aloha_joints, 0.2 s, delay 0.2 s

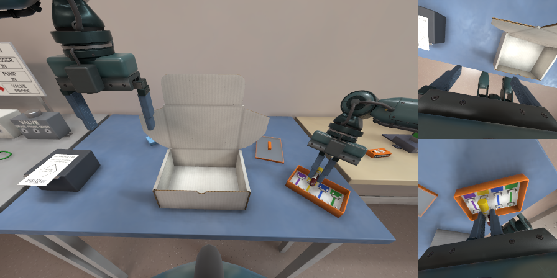R joints 116 64 -122 98 -57 87 72, 397 -308 905, -29 28 -91, -70 -71 0, 12. L joints 137 44 -106 107 -54 97 -119, 377 178 1094, 0 0 -100, 0 -100 0, 110. Torso joints 310. Base. Head 0 37. Camera 116 0 1252, 80 0 -60, 0 -100 0
[2.384, 0.761, -1.856, 1.867, -0.938, 1.691, -2.081, 1.00, 2.025, 1.110, -2.131, 1.708, -0.991, 1.524, 1.263, 0.11, 0.310, 0.000, 0.000, 0.000, 0.001, 0.649]

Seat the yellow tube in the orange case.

[2.384, 0.761, -1.856, 1.867, -0.939, 1.691, -2.081, 1.00, 2.018, 1.110, -2.132, 1.708, -0.989, 1.519, 1.261, 0.09, 0.310, 0.000, 0.000, 0.000, 0.001, 0.649]
